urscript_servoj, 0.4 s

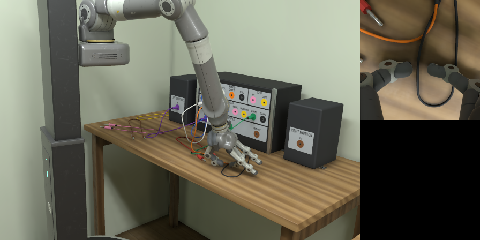R joints 70 77 23 98 -20 6 6, 464 -336 11, 33 13 -94, 56 -82 9, 23, tips 0 -24 158, 30 125 157, 0 22 160, -30 123 158. Torso joints 988. Camera -419 -1528 599, 47 84 -27, 88 -48 3
servoj([1.2257, 1.3405, 0.3992, 1.7065, -0.3425, 0.1047, 0.1090])
rq_move(217)
set_thumb([0.000, -0.024, 0.158])
set_index([0.030, 0.125, 0.157])
set_middle([0.000, 0.022, 0.160])
set_ring([-0.030, 0.123, 0.158])
set_torso([0.988])

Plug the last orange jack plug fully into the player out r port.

servoj([1.2220, 1.3590, 0.3953, 1.6925, -0.3413, 0.0960, 0.1088])
rq_move(218)
set_ring([-0.030, 0.125, 0.157])
